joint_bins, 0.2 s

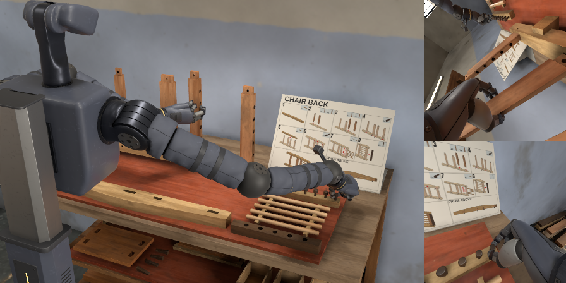R joints 28 59 -23 47 82 -33 17, 581 -655 57, 35 32 -88, 71 -71 2, 3, tips 16 33 124, 16 58 126, 7 45 63, -10 42 56, -22 41 51. L joints 85 12 -115 95 -27 -54 32, 628 -108 260, 100 0 0, 0 100 0, 34, tips 15 -23 124, 23 -71 125, 6 -71 125, -10 -43 56, -22 -41 51. Torso joints 686. Base. Camera -985 -917 1000, 82 38 -43, 41 -91 -1

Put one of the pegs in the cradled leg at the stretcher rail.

128 128 128 128 128 128 128 0 128 128 128 128 128 128 128 128 128 128 128 128 128 128 128 127 128 128 128 126 128 128 50 128 128 128 128 128 128 128 128 128 128 128 128 128 128 128 128 128 128 128
